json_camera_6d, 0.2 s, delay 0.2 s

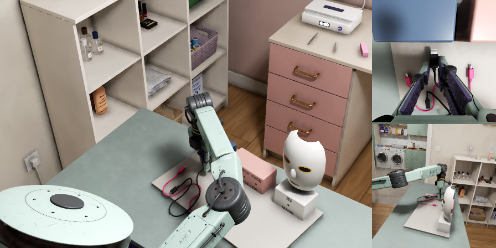R 66 125 1760, 10 73 67, 69 43 -58, 16. Base. Camera 2091, -4 -78 -63
{"arm": {"position": [0.066, 0.125, 1.760], "rotation": [0.714, -0.524, 0.463, 0.692, 0.433, -0.577], "gripper": 0.016}, "base": [0.000, 0.000, 0.000]}

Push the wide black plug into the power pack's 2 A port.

{"arm": {"position": [0.068, 0.124, 1.761], "rotation": [0.716, -0.524, 0.462, 0.691, 0.434, -0.578], "gripper": 0.000}, "base": [0.000, 0.000, 0.000]}
